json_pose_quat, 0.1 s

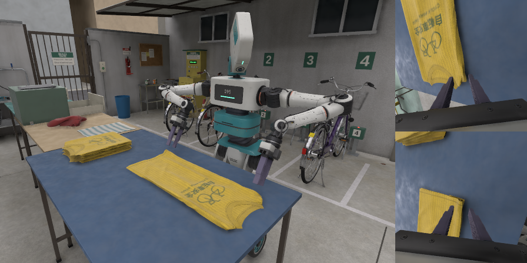R 400 -215 63, 50 -1 -86, -86 1 -50, 42. L 405 384 61, 50 0 -86, -86 0 -50, 42. Base. Camera 1197 789 567, -68 -67 -31, -70 71 1
{"right": {"position": [0.400, -0.215, 0.063], "rotation": [0.183, -0.679, 0.686, -0.185], "gripper": 0.042}, "left": {"position": [0.405, 0.384, 0.061], "rotation": [0.185, -0.683, 0.683, -0.184], "gripper": 0.042}, "base": [0.000, 0.000, 0.000]}

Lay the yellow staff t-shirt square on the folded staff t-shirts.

{"right": {"position": [0.399, -0.215, 0.083], "rotation": [0.158, -0.694, 0.684, -0.163]}, "left": {"position": [0.404, 0.384, 0.082], "rotation": [0.157, -0.698, 0.680, -0.162]}}
